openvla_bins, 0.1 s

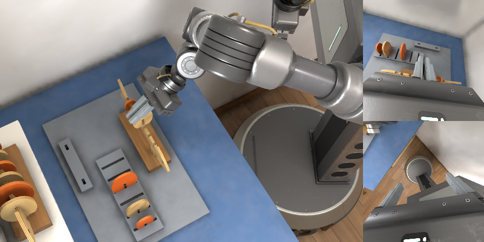R 210 -218 1098, -2 22 98, 9 -97 22, 110. L -117 -11 1195, -67 62 41, -49 -79 38, 6. Base. Camera 1277, 1 -44 -90

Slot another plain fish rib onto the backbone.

128 128 128 128 128 128 255 129 128 129 128 128 128 0 128 128 128
